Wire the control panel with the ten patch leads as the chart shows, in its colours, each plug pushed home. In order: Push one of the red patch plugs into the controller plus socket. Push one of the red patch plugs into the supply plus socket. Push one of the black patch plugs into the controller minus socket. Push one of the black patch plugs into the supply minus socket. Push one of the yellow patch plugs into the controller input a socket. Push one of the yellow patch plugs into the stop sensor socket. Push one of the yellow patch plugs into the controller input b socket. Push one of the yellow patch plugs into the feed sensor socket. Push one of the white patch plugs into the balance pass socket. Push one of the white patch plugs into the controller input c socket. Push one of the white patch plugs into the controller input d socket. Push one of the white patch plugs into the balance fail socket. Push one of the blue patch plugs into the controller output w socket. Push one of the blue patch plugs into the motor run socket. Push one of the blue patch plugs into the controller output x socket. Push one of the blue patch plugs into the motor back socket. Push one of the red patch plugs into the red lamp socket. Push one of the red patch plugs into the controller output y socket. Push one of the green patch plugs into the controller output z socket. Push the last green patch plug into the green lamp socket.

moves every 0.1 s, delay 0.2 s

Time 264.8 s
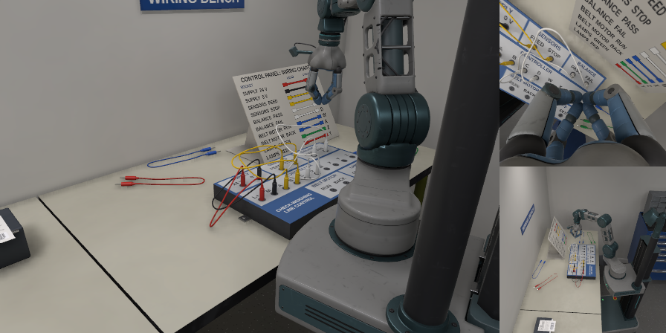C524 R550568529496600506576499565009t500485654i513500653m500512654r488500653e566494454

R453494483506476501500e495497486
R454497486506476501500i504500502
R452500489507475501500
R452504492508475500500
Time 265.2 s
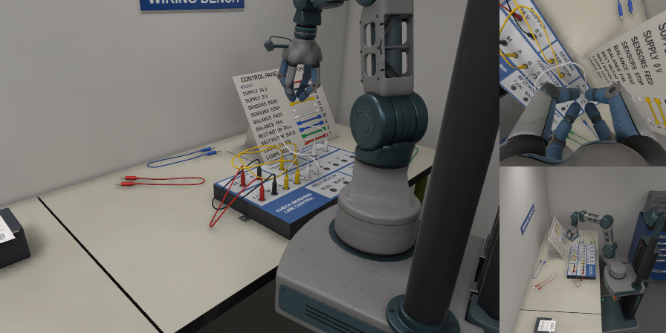C524 R529564522491599512549494587022t500479657i520500657m500520657r480500657e563492447

R453507495508475500500
R453509498508475500500
R455511501509475499500
R456513502510475498500
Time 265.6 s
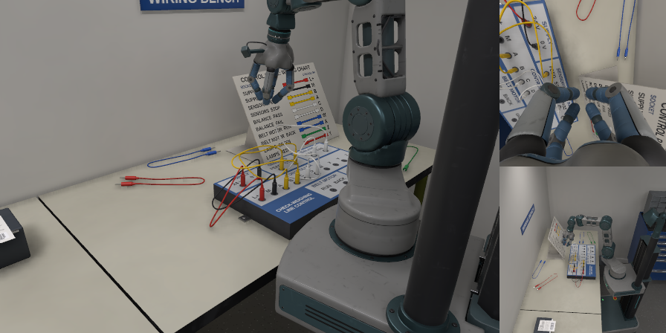C524 R508566519485597519513483598023t500479657i521500658m500521657r479500657e556492447

R456515503510475498500
R456516505510476498500
R456516505510476497500
R456516505511476497500t500505500i495500500m500495500r504500500
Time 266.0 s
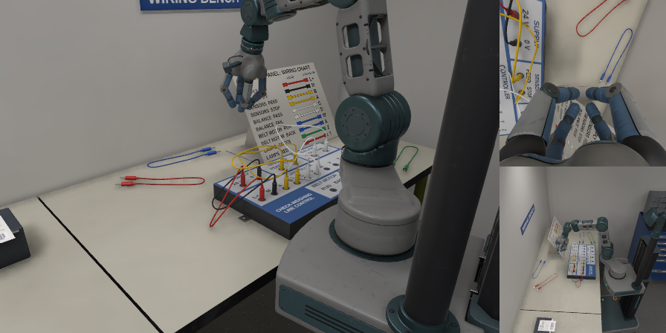C524 R489572520480595526476470592023t500479657i521500658m500521658r479500657e547494451

R456516506512476497500
R456517507512477496500t500505500i495500500m500495500r504500500
R455518507512478496500t500505500i494500500m500495500r504500500
R455519508512478495500t500505500i495500500m500495500r504500500
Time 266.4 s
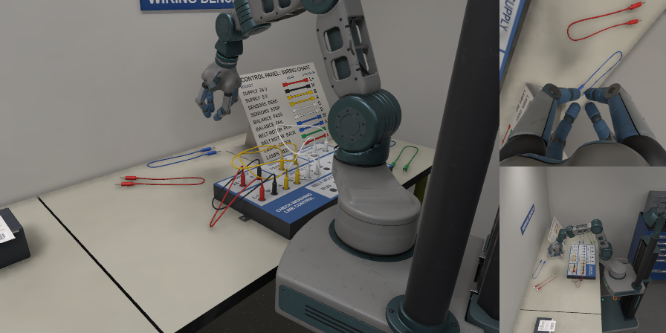C524 R470579523474591532444459572015t500483658i517500658m500517658r482500657e534497455

R455520509512478495500t500505500i494500500m500495500r504500500
R455522511512479495500t500505500i494500500m500494500r505500500e468522512
R456525513512481495500t500506500i494500500m500494500
R458529516512482495500i494500499m500494499r505500500
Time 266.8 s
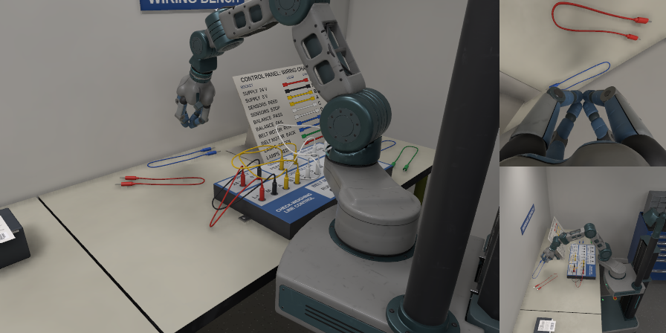C524 R450587526470588538421455542005t500488658i512500658m500512658r486500657e520505460

R461535516512482495500m500494499r506500500
R468541514511484496500r507500499
R482541509508489497500t500507497i492500496m500493497r505500497
R494536505505495499500i490500496m500492496r506500496
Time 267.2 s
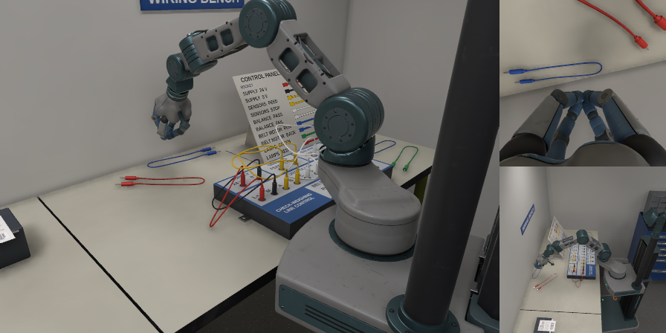C524 R432601532466584543410458511002t500490660i512500660m500511660r488500659e505518465

R500521502502498500500i491500496
R502508501m500492496
hold
Rt500506497
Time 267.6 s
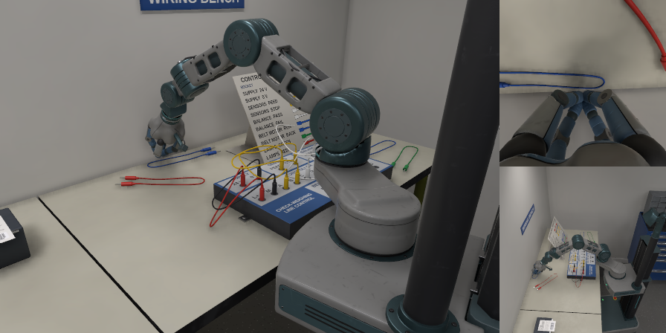C524 R429613534464582545409459501001t500490660i511500660m500510660r488500659e502523467

hold
Rt500505497
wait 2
Rt500506496i491500495m500492495r507500496
hold
R500504500i492500495
R500513500500501500500t500505497
R500516501
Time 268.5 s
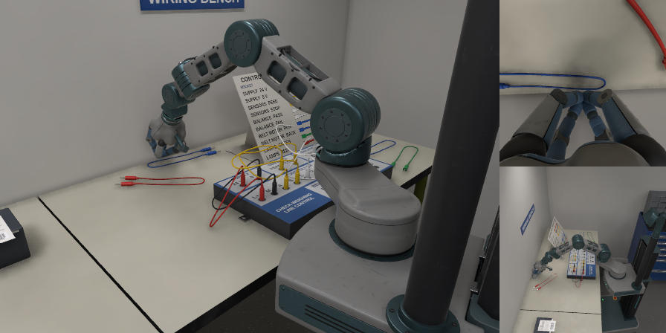C524 R429613534464582545409459501001t500490658i511500660m500510659r488500658e502523467

R500512501r506500497
R504506496
R512503489i493500496m500493496
R519502484499500499500
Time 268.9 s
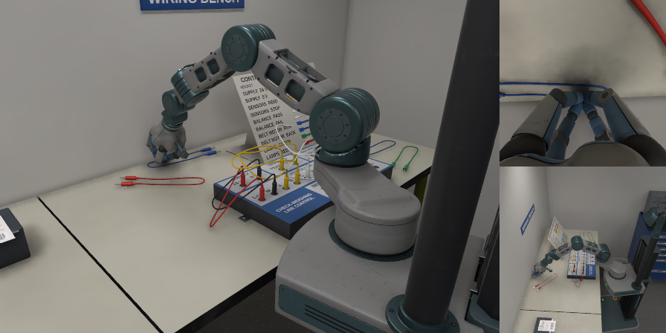C524 R429619535464582545409459502001t500490658i511500659m500510659r488500658e500525468

R522502483497501498500t500504497
R524502483496503497500t500510495i486500492m500486492r513500493
R525502483496504496500t500521487i470500480m500470480r528500481
R527501484496505496500t500530479i458500465m500458465r540500467e513490493
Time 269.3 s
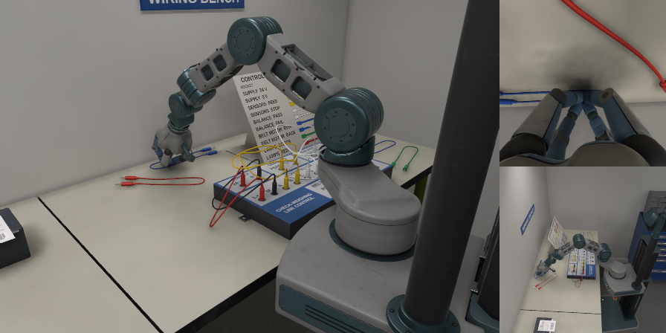C524 R437619528466583544408460504001t500490658i511500658m500510658r488500658e505519465

R527501486495506497500t500531478i457500463m500458463r541500465
R528501488495507497500m500458464r540500466
R526501489496507497500i457500464
R524501490496507497500t500530479
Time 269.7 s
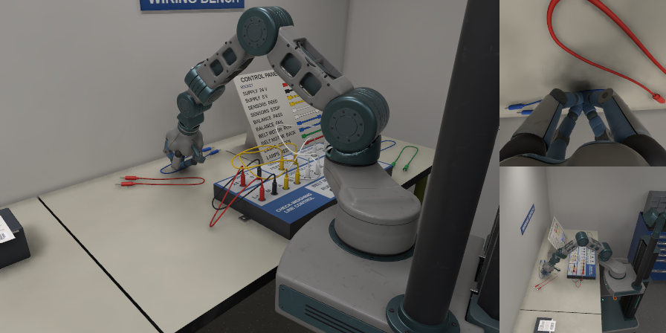C524 R448619522472587541407464513000t500492657i509500658m500508658r490500657e511515462

R523501494497506498500i456500464
R516498498498504498500t500531478m500458464r540500466
R507493501t500531478i456500463
R502482508500505500500t500528481i459500467m500461468r537500470
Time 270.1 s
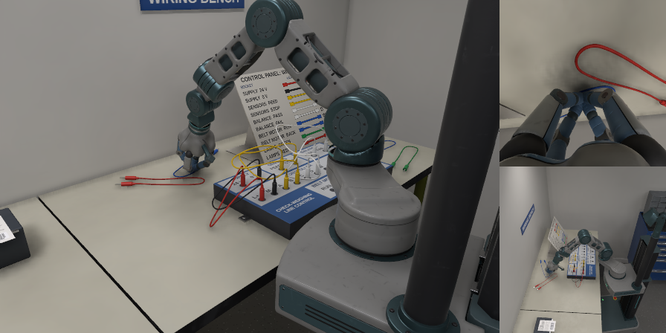C524 R458619518479589540408468523000t500492657i509500658m500508658r490500657e515511461

R504470518501512501500t500515490i475500483m500477484r523500485
R505472518501513501500t500499497i497500495m500499496r502500497
R502486510t500492500i506500499m500507500r495500501
Ri506500499r495500500
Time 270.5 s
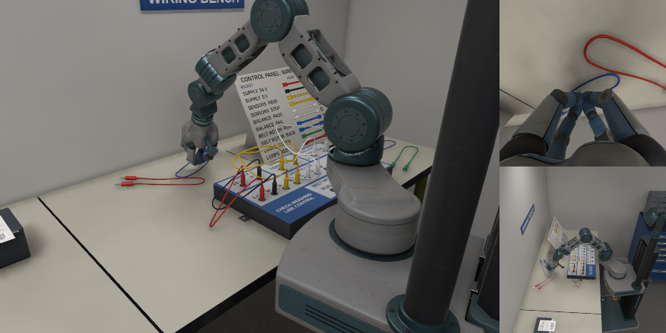C524 R461610523483589542412467533000t500492658i510500659m500509658r490500657e517508460

R500500500i504500500
Rm500502500
R501494503500502499500t500494500i507500500m500507500r493500500
R502484508501505499500i506500500
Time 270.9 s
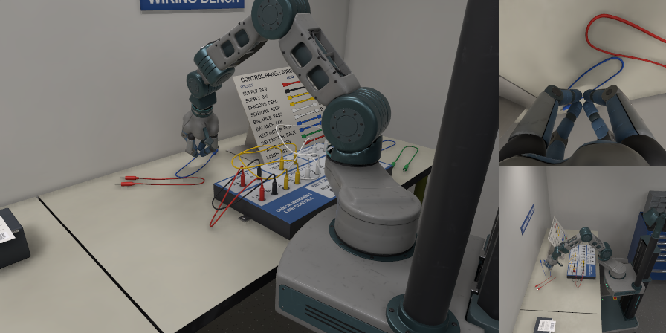C524 R461608524484589543413467536012t500484658i516500657m500515658r485500657e517508460

R504477516501509499500
R508475527502515499500r498500500
R510479535503519499500
R511486538504520500500
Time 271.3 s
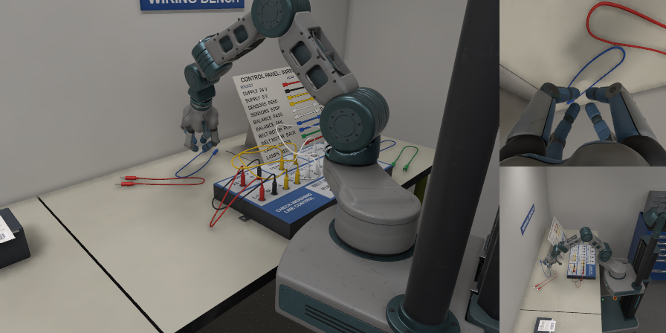C524 R463601529490589545416468545023t500479658i521500657m500521658r479500657e515507460

R511494539505520500500
R511501540506520500500
R509509534507518500500i499500500m500499500
R507515524506514500500
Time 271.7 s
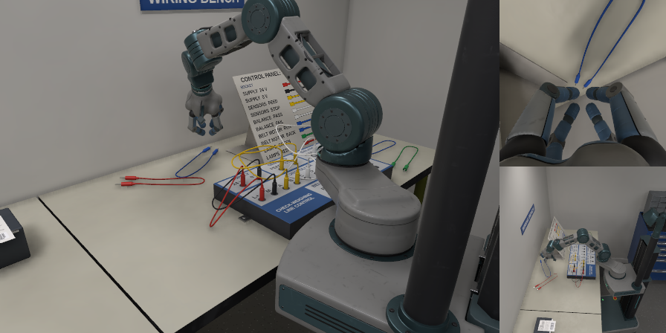C524 R468596546504586551433465565024t500479658i522500657m500522658r479500657e508514467

R505515514504508500500
R502509506
R500503501
hold
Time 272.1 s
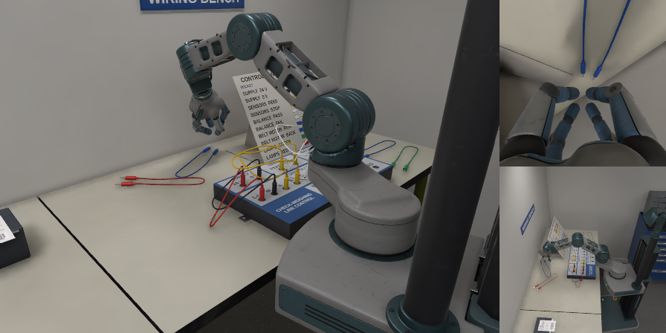C524 R471601555514583554445461574023t500479658i521500657m500521658r479500657e503521470

hold
hold
R500514499505501499500
R499529499510501498500e490516498
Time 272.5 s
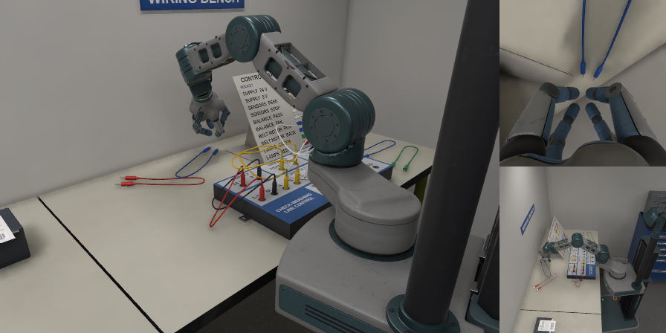C524 R471601555513583555445460573023t500479658i521500657m500521658r479500657e502521470

R498536498512500497500e486523498
R500533499512501497500
R501525499508501498500
R500517499
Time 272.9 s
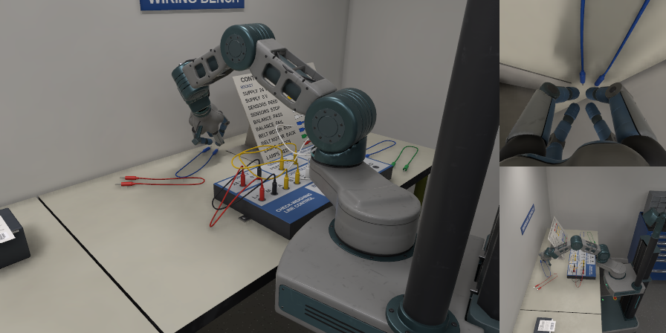C524 R471613555517574565444453568023t500479658i521500657m500521658r479500657e497529469

R500508500
hold
hold
Rt500504501i496500501m500495500r505500501
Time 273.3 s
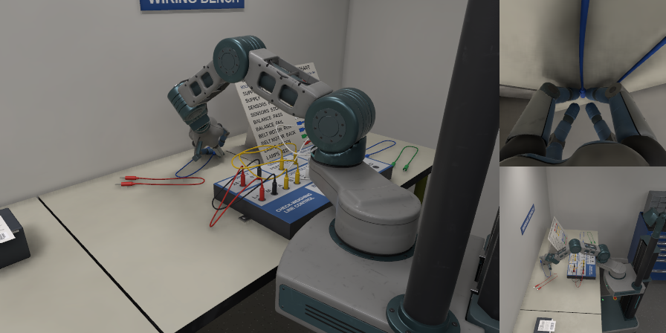C524 R471618555518570569444450566022t500480657i520500657m500521658r479500657e495532469

hold
Rt500498500i501500500r505500500
R501502500t500504497i492500496m500493496r507500496
Rt500513492i479500488m500481488r519500488
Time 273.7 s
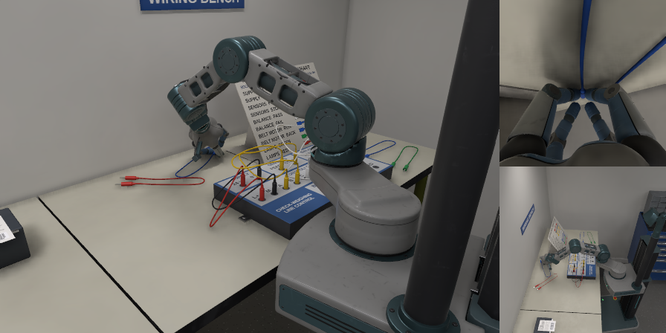C524 R471618555518570569444450566016t500482658i518500658m500517658r482500658e495532469

Rt500519490i472500482m500474482r526500482
Rt500516491i476500485m500481487r519500487
Rt500513494i480500488m500487492r513500492
Rt500514493i477500486m500482489r517500489
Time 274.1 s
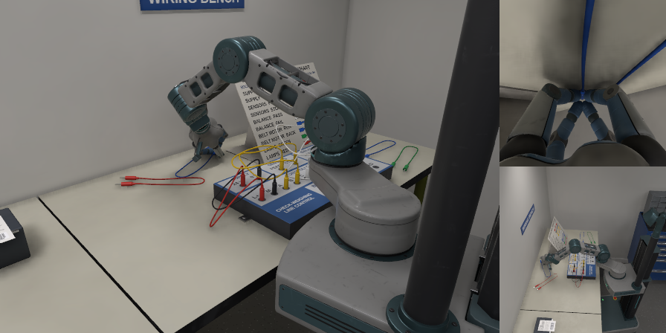C524 R471618555518571569444450566004t500486655i514500655m500509653r491500653e495532469

Rt500517490i473500482m500478485r522500485
Rt500519488i470500478m500475481r525500481
R500500500t500522486i466500474m500472478r528500478
R500497500t500523485i465500472m500471476r530500476
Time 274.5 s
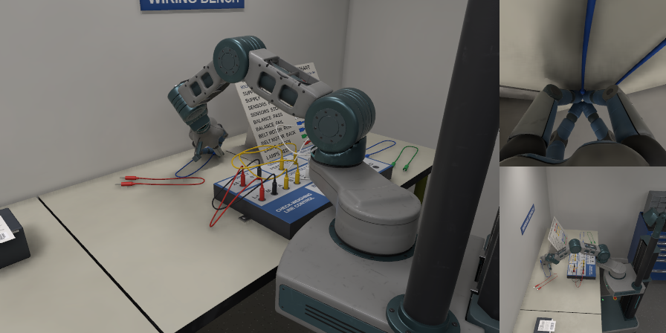C524 R471618555518571568444450566003t500486655i513500655m500508653r491500653e495532469

R500492500t500521486i467500475m500473479r527500479
R500487500t500516490i474500482m500480486r520500486
R500484500t500510494i482500489m500488492r512500492
R500482501t500508495i485500491m500490494r510500494
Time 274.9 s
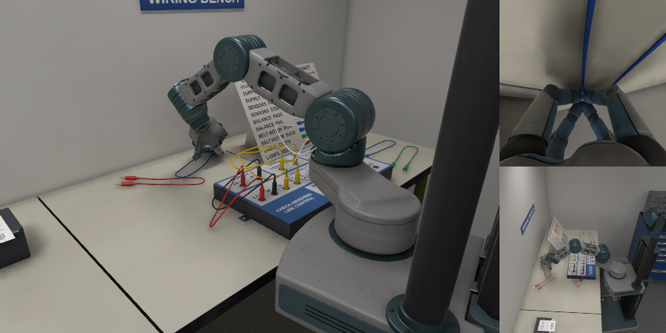C524 R471616555518571568444450566003t500486655i513500655m500508653r491500653e496530469

R500486500t500509496
R500493500
hold
hold
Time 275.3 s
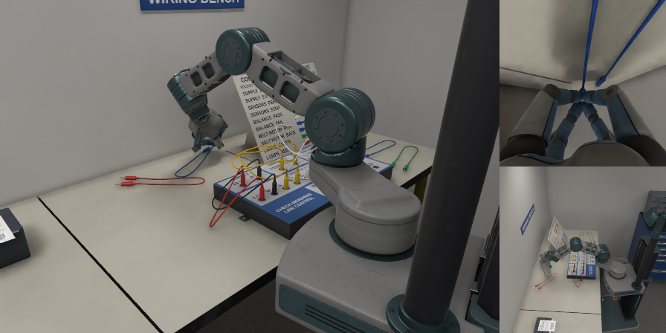C524 R471610555518571568444450566004t500486655i513500655m500509653r490500653e497527468

hold
R499489493
R498477485500500502500
R497467479498502508500t500510494i483500489m500487492r513500492
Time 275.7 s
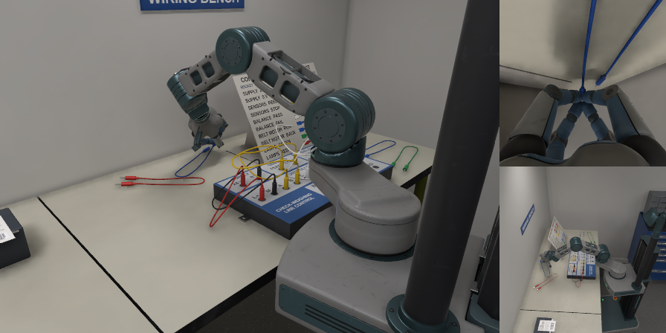C524 R471610555518571568444450566004t500486656i513500655m500509653r490500653e497526467

R498463477495505514500
R498462477493506518500t500513492i479500486m500483489r517500489
R499463477492507520500t500516490i475500483m500480486r520500486
R499464478492508521500t500518489i472500480m500476483r524500483
